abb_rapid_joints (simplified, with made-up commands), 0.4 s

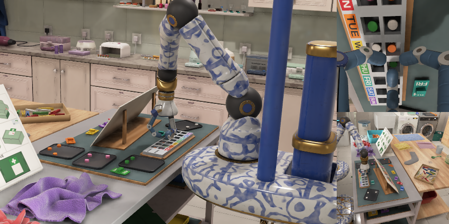R joints -27 34 -58 128 45 43 -31, 384 -131 39, -1 1 -100, 85 -53 -1, 21, tips 0 -19 132, 16 9 131, -16 9 131. Torso joints 484. Base. Camera -312 1440 608, 39 -88 -26, -91 -41 4
MoveAbsJ [-26.9,33.9,-58.3,128.0,45.0,43.0,-31.1], v10, fine, tool0;
g_MoveTo 21.2;
Set_thumb [0.0,-18.8,131.6];
Set_index [16.2,9.2,131.4];
Set_middle [-16.2,8.6,131.3];
Set_torso [484.5];
Set_base [0.0,0.0,0.0];

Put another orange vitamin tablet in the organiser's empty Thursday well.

MoveAbsJ [-50.7,32.6,-65.7,132.1,45.1,43.4,-6.6], v300, fine, tool0;
g_MoveTo 23.7;
Set_thumb [0.0,-19.8,132.4];
Set_index [17.2,10.2,132.4];
Set_middle [-16.8,10.2,131.9];
Set_base [-0.1,0.0,0.0];
